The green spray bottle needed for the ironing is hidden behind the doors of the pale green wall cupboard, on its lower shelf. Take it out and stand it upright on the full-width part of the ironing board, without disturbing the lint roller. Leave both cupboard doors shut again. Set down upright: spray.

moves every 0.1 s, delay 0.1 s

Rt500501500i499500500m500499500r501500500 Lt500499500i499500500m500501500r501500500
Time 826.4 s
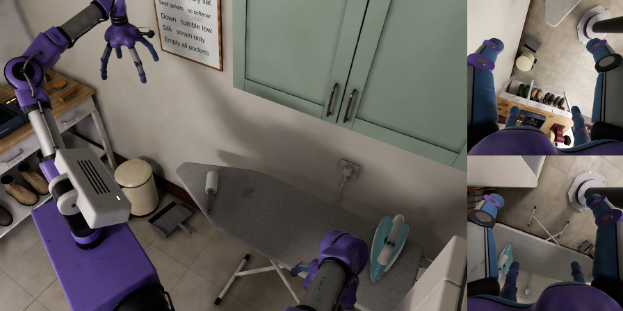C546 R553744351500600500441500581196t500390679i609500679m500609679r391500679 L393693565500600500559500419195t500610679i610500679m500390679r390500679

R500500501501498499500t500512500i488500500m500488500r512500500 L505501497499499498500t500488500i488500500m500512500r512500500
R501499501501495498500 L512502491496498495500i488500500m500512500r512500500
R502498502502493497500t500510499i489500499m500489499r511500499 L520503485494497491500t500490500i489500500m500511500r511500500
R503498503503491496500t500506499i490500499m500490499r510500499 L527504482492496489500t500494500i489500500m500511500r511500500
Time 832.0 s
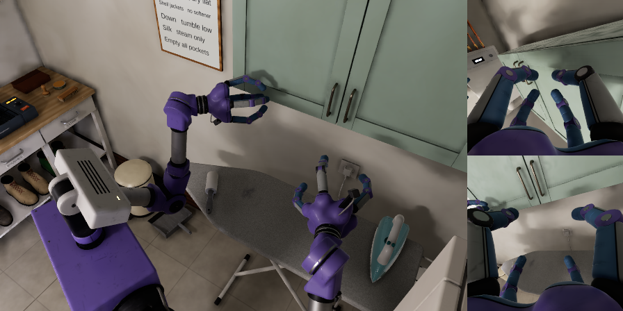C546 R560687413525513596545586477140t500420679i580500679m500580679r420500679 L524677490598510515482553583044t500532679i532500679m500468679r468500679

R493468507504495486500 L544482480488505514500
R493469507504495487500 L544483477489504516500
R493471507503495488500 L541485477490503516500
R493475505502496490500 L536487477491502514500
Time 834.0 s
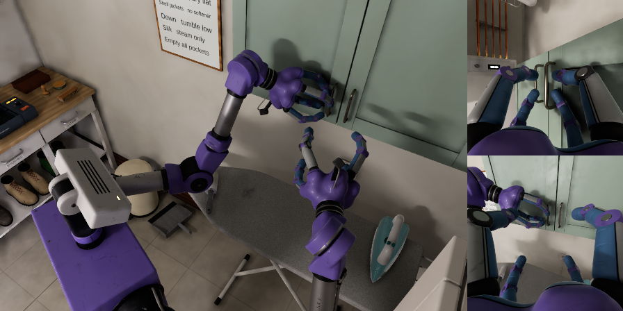C546 R555666418517500599570571488140t500420679i580500679m500580679r420500679 L564671473588547501466562570044t500532679i532500679m500468679r469500679

L510505495
L507504496
L504502499
Lr498501501
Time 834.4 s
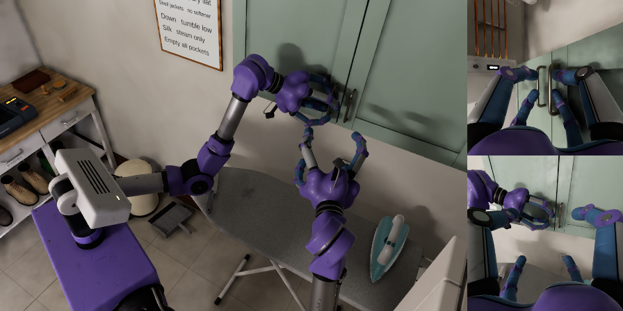C546 R555666418517500599570571488140t500420679i580500679m500580679r420500679 L567672471589546501466562570044t500532679i532500679m500468679r470500679

hold
Lr497501501
L500501500
L499501499500501500500r496501501
L498500498
L496500495500502500500
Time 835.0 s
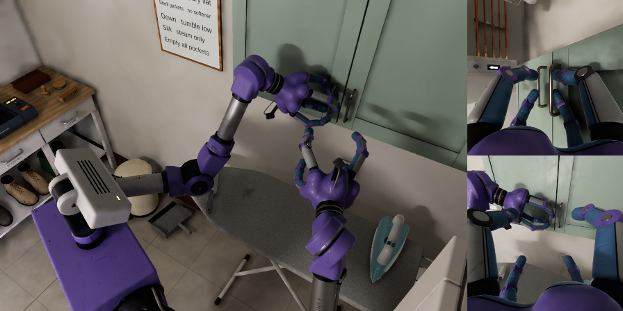C546 R555666418517500599570571488140t500420679i580500679m500580679r420500679 L566673471589546501467562571044t500532679i532500679m500468679r467500679

L492499491500504500500
L487499487500507500500r501500500
L480500482500509500500r502499499
L472500475499512499500r503499499
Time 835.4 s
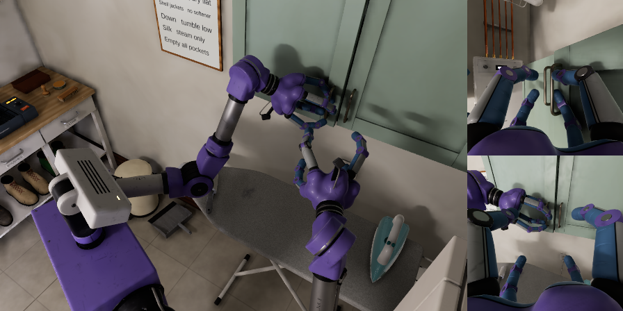C546 R555666418517500599570571488140t500420679i580500679m500580679r420500679 L561673465589546493473562574044t500532679i532500679m500468679r466501680

L465500470499515497500
L460501470499516496500r503499499
L458501472498516495500r503499499
L456501474498516495500
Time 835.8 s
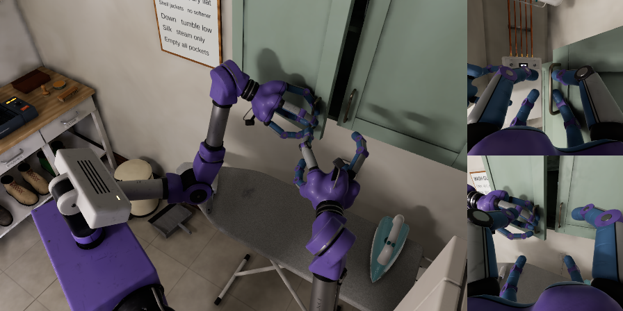C546 R555666418517500599570571488140t500420679i580500679m500580679r420500679 L545672452588539474494565576044t500532679i532500679m500468679r468500679

L454502476497516494500
L453502478497515494500
L452501481497515495500
L451501485497515496500r500501500
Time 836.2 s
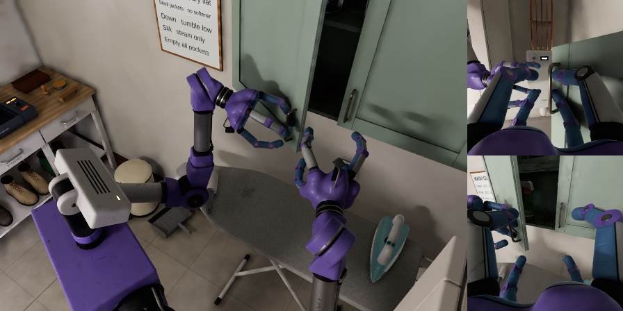C546 R555666418517500599570571488140t500420679i580500679m500580679r420500679 L525673442584530455515567573044t500532679i532500679m500468679r469499679

L450501488497515497500
L450500491498515499500r499500500
L449500493500515501500
L448500497501514502500
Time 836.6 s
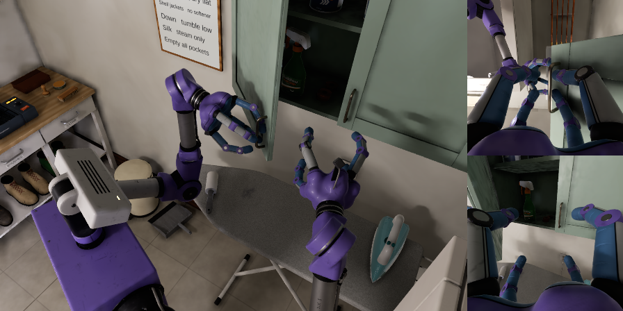C546 R555666418517500599570571488140t500420679i580500679m500580679r420500679 L503673437575526439531568567045t500532679i532500679m500468679r469500679

L448499500502514503500
L448499503503514504500t500499499
L449499506503513504500
L450499509504511504500
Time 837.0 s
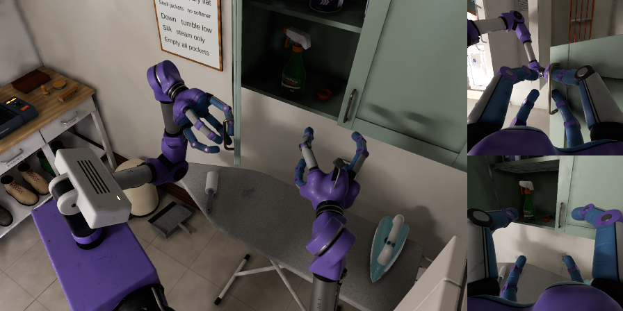C546 R555666418517500599570571488140t500420679i580500679m500580679r420500679 L481673438562532428539567563044t500532679i532500679m500468679r468500679

L455498510504510504500
L464498510504508504500
L474499508503505503500
L483499505502503502500t500500501
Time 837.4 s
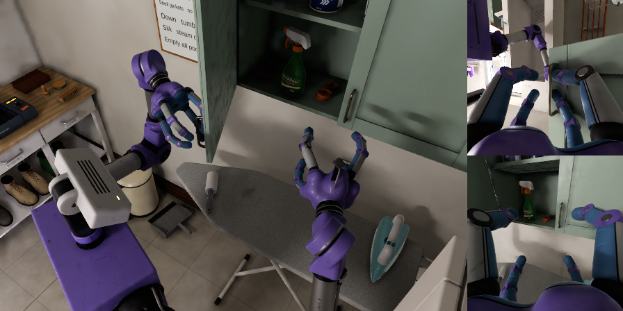C546 R555666418517500599570571488140t500420679i580500679m500580679r420500679 L464673442553539425542565563044t500532678i532500679m500468679r468500679

L489499504501503501500
L494500502
L497500502
hold
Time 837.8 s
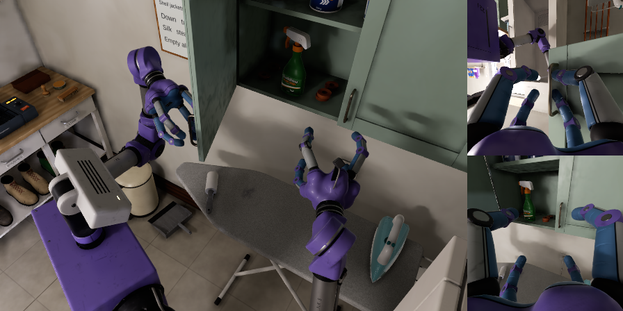C546 R555666418517500599570571488140t500420679i580500679m500580679r420500679 L461673443551540424543565563044t500532679i532500679m500468679r468500679

hold
R501499512501498500500t500503500i498500500m500498500r502500500 Lt500499499
R502498524503495500500t500506500i495500500m500495500r505500500
R503498536503493501500t500508500i490500500m500490500r510500500
